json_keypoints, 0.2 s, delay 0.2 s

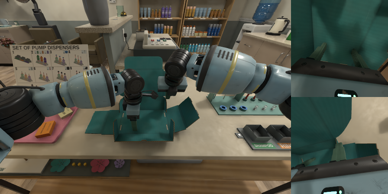R 660 -106 889, 37 -1 -93, -2 -100 0, 0. L 573 47 815, 0 -1 -100, -100 1 0, 80. Base. Camera 227 0 1225, 78 0 -62, 0 -100 0
{"right": {"points": [615.0, -104.6, 1000.3, 659.9, -95.6, 889.0, 659.6, -115.6, 889.0]}, "left": {"points": [572.5, 47.8, 934.8, 522.9, 47.7, 814.7, 622.6, 46.4, 814.9]}, "base": [0.0, 0.0, 0.000]}

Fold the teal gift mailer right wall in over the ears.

{"right": {"points": [569.3, -102.5, 983.4, 620.9, -92.9, 875.0, 620.6, -113.2, 875.0]}, "left": {"points": [572.0, 48.2, 922.0, 523.2, 47.6, 801.4, 623.3, 47.5, 802.5]}, "base": [0.1, 0.0, 0.000]}
